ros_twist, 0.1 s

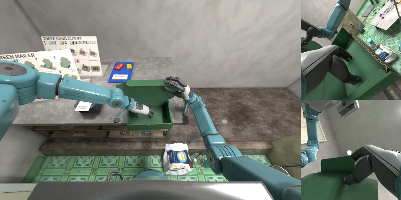R 498 -80 1064, 36 92 15, -34 -2 94, 60, tips 11 7 124, 22 81 126, 4 83 126. L 440 42 867, 18 -1 -98, -3 100 -1, 68, tips 14 -6 124, 21 -90 125, 4 -89 125. Base. Head 0 50. Camera 132 0 1392, 64 0 -77, 0 -100 0

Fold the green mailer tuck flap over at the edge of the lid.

right_twist: {linear: {x: 0.023, y: -0.104, z: 0.054}, angular: {x: -0.09, y: 1.04, z: 0.20}}
right_gripper: {position: 0.061}
right_thumb: {thumb_x: 0.024, thumb_y: 0.006, thumb_z: 0.001}
right_index: {index_x: 0.000, index_y: 0.000, index_z: 0.000}
right_middle: {middle_x: 0.000, middle_y: 0.000, middle_z: 0.000}
left_twist: {linear: {x: 0.000, y: 0.000, z: 0.000}, angular: {x: 0.00, y: 0.00, z: 0.00}}
left_gripper: {position: 0.069}
left_thumb: {thumb_x: 0.000, thumb_y: 0.000, thumb_z: 0.000}
left_index: {index_x: 0.000, index_y: 0.000, index_z: 0.000}
left_middle: {middle_x: 0.000, middle_y: 0.000, middle_z: 0.000}
cmd_vel: {linear: {x: 0.000, y: 0.000}, angular: {z: 0.00}}
head: {pan: 0.00, tilt: 0.00}
